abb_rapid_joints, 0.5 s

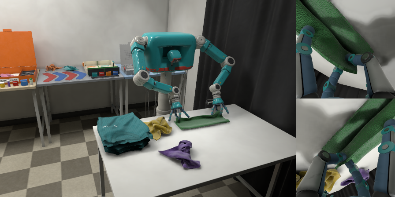R joints 48 20 -93 89 12 -72 103, 407 -70 840, 55 -1 -83, 83 -2 55, 0, tips 0 -7 120, 85 0 118, 0 5 119, -77 0 121. L joints 34 53 -80 99 9 -48 85, 430 295 839, 55 -2 -84, -84 3 -55, 0, tips 0 8 120, 75 0 122, 0 -3 119, -75 0 122. Torso joints 625. Base. Camera 1690 -830 1615, -86 34 -39, 35 93 3
T_ROB_R: MoveAbsJ [47.7,19.6,-93.1,89.1,12.3,-72.3,103.2], vmax, fine, tool0;
T_ROB_R: g_MoveTo 0.0;
T_ROB_R: Set_thumb [0.0,-7.0,119.8];
T_ROB_R: Set_index [85.0,0.0,117.5];
T_ROB_R: Set_middle [0.0,5.0,119.2];
T_ROB_R: Set_ring [-77.5,0.0,121.5];
T_ROB_L: MoveAbsJ [34.0,53.4,-80.1,99.3,9.4,-48.2,85.2], vmax, fine, tool0;
T_ROB_L: g_MoveTo 0.0;
T_ROB_L: Set_thumb [0.0,7.7,120.1];
T_ROB_L: Set_index [75.1,0.0,121.9];
T_ROB_L: Set_middle [0.0,-3.5,119.3];
T_ROB_L: Set_ring [-75.2,0.0,122.2];
Set_torso [625.4];
Set_base [0.0,0.0,0.0];

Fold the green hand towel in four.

T_ROB_R: MoveAbsJ [46.5,18.5,-94.5,87.4,9.2,-72.0,105.0], vmax, fine, tool0;
T_ROB_R: Set_thumb [0.0,8.6,107.5];
T_ROB_R: Set_index [84.8,0.0,118.0];
T_ROB_R: Set_middle [0.0,-18.5,99.7];
T_ROB_R: Set_ring [-77.4,0.0,121.5];
T_ROB_L: MoveAbsJ [31.5,52.1,-79.4,97.7,5.0,-47.3,86.9], vmax, fine, tool0;
T_ROB_L: Set_thumb [0.0,-9.3,108.0];
T_ROB_L: Set_index [75.7,0.0,122.1];
T_ROB_L: Set_middle [0.0,20.2,99.5];
T_ROB_L: Set_ring [-75.1,0.0,122.3];
